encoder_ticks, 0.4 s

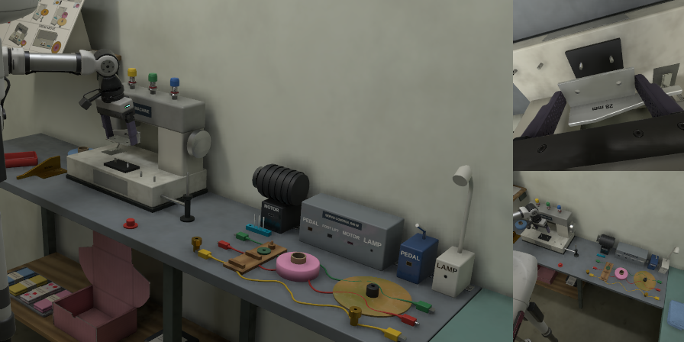R joints -56 98 91 100 89 77 149, 797 41 167, 21 -6 -98, 24 97 -1, 94. Torso joints 607. Base. Camera -691 -1049 708, 86 38 -33, 42 -91 5
1406,3158,3081,3191,3056,2923,3746,94,607,0,0,2048

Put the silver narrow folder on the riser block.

1411,3137,3108,3191,3079,2905,3741,88,607,0,0,2048
